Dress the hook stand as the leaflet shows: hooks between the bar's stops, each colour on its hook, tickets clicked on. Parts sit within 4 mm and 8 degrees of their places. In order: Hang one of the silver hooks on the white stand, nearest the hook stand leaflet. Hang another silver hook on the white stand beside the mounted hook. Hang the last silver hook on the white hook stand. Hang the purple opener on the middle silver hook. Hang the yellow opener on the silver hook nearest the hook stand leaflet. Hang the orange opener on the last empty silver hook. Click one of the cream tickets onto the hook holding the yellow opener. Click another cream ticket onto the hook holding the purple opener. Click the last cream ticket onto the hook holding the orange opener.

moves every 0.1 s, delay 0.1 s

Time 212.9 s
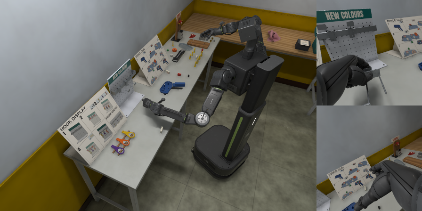C545 R589687630422554470469507595081t513490603i518589604m503590605r489590602l476588586e691675664 L485767533504582558582530452013t515453599i518427606m503428606r493472556l483471551e571746470

L504472520483505515500
L503474523483505516500
L501476525483504515500e483473496
L498478526483504515500
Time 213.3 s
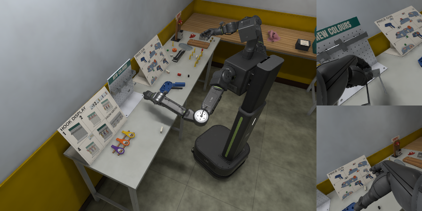C545 R589687630422554470469507595081t513490603i518589604m503590605r489590602l476588586e691675664 L485759540492591540574533441013t515453599i518427606m503428606r493472556l483471551e567738468

L494479527482503515500
L491479527482502515500
L488477527482501515500
L485474526482500515500
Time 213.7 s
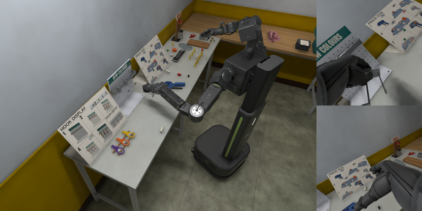C545 R589687630422554470469507595081t513490603i518589604m503590605r489590602l476588586e691675664 L481753548477595520567531432013t515453599i518427606m503428606r493472556l483471551e558728470

L484471524482499515500
L483469522482498515500
L482468520482496515500
L481469517482495514500
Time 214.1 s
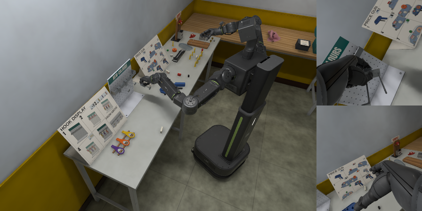C545 R589687630422554470469507595081t513490603i518589604m503590605r489590602l476588586e691675664 L474743555461592499564526427013t515453599i518427606m503428606r493472556l483471551e547715477

L481471515482494514500
L480473513482493513500
L481476512482493513500
L481479512482492513500
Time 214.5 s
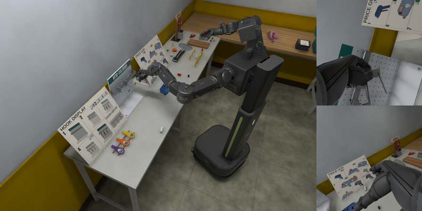C545 R589687630422554470469507595081t513490603i518589604m503590605r489590602l476588586e691675664 L466734559449583477566520427013t515453599i518427606m503428606r493472556l483471551e540700486

L482483513482492514500
L483485515482492514500e486469545
L485488516483493513500
L487491517485494512500
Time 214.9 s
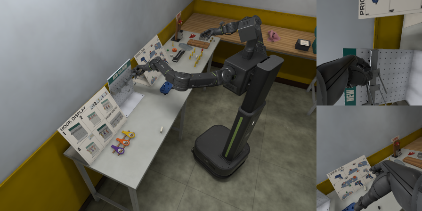C545 R589687630422554470469507595081t513490603i518589604m503590605r489590602l476588586e691675664 L459729563441567456570515430013t515453599i518427606m503428606r493472556l483471551e535689500

L491494515489496510500
L494495511492498507500
L498497506496499504500
hold
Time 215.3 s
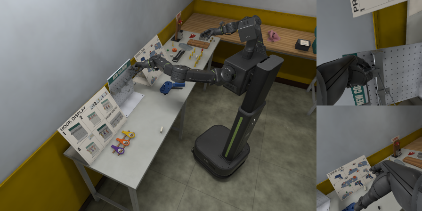C545 R589687630422554470469507595081t513490603i518589604m503590605r489590602l476588586e691675664 L456727567437557446571513431013t515453599i518427606m503428606r493472556l483471551e534685509

hold
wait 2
L500500501
L499502501499501500500
L498505501
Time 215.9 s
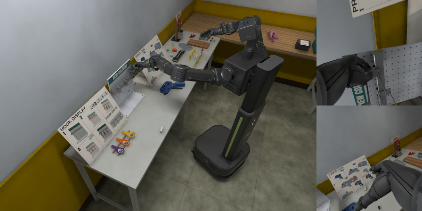C545 R589687630422554470469507595081t513490603i518589604m503590605r489590602l476588586e691675664 L456727567437556446571514431013t515453599i518427606m503428606r493472556l483471551e533685510

L499508501
L500510501
L501511500
L501512500
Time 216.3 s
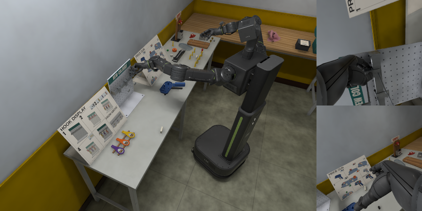C545 R589687630422554470469507595081t513490603i518589604m503590605r489590602l476588586e691675664 L455730568437556446571513430013t515453599i518427606m503428606r493472556l483471551e533686511

L501512500
L502510500e499498507
L502507499e500495507
L502505499500500499500t502486491m501504499
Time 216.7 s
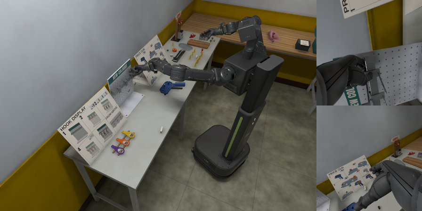C545 R589687630422554470469507595081t513490603i518589604m503590605r489590602l476588586e691675664 L455734568437556446571513430013t515453599i517426606m503428606r493472556l483471551e533685512

Lm501506499
Lt502488492m502508499
Lt502491494m501508499
Lt502492494
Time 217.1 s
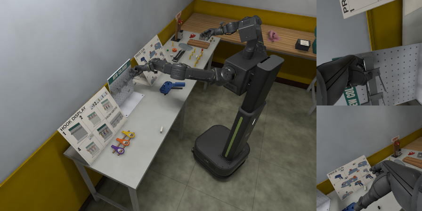C545 R590687630422554470469507595081t513490603i518589604m503590605r489590602l476588586e691675664 L455734568437556447571513431013t516452599i516425605m504428606r493472556l483471551e533685513

Lt501493495i501506501
L501502499498501500500
L501501499496501501500
L501500498495501502500
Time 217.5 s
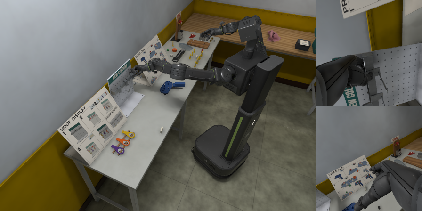C545 R589687630422554470469507595081t513490603i518589604m503590605r489590602l476588586e691675664 L455734568437556447571513430014t517453599i515425606m504428606r493472556l483471551e533685513

L501500498494501502500
L501501498494500502500
L501502498496500501500
L501503498
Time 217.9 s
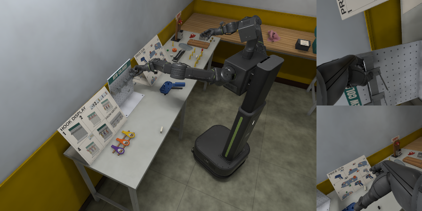C545 R589687630422554470469507595081t513490603i518589604m503590605r489590602l476588586e691675664 L455734568435552444570511429014t517453599i515425606m504429606r493472556l483471551e533684514

hold
hold
L501503498t495517506i502500500m499499499
Lm499498499
Lt494518506m499498498
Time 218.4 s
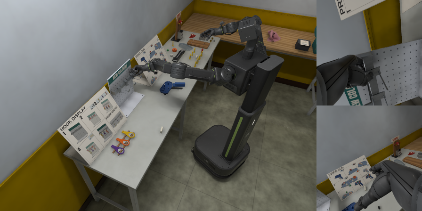C545 R590687630422554470469507595081t513490603i518589604m503590605r489590602l476588586e691675664 L455734568435551444570511430021t515459601i515424605m503428605r493472556l483471551e533684514

Lt496519504m499500499
Lt497519503m500502500
Li501502500m501504501
Lt501503500m502503502
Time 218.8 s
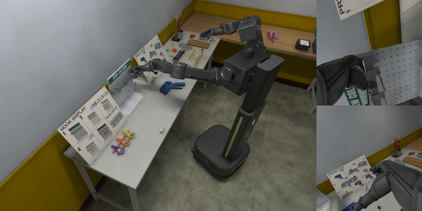C545 R589687630422554470469507595081t513490603i518589604m503590605r489590602l476588586e691675664 L455734568435551444570511429045t511482607i515423605m503426604r493472556l483471551e533684514

Lt501500499m502503501
Lt501498499m502504501
hold
hold
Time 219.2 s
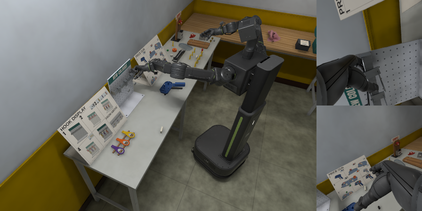C545 R589687630422554470469507595081t513490603i518589604m503590605r489590602l476588586e691675664 L455734568435551444570511429045t512483606i514424605m504427606r493472556l483471551e533684514

L503500502
L505497505
L511492510
L518487515
L527482516e505482509
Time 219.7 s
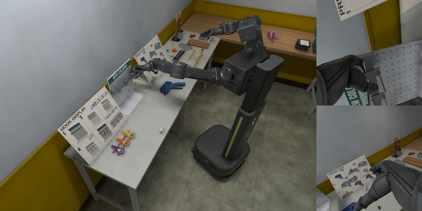C545 R589687630422554470469507595081t513490603i518589604m503590605r489590602l476588586e691675664 L456734569436551443570511430044t513483606i515424605m505428607r493472556l483471551e533683515

L533481515t498500500m497499499e507478508
L532483510m498498499e508477508
L526488506t499500500m499499499e507480508
L515493503e505486507
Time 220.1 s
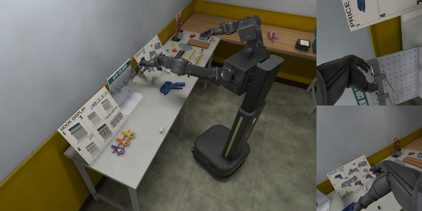C545 R590687630422554470469507595081t513490603i518589604m503590605r489590602l476588586e691675664 L466728574435551444570511429045t511483606i516425605m503427606r493472556l483471551e535676517

Lt501500500
hold
hold
hold
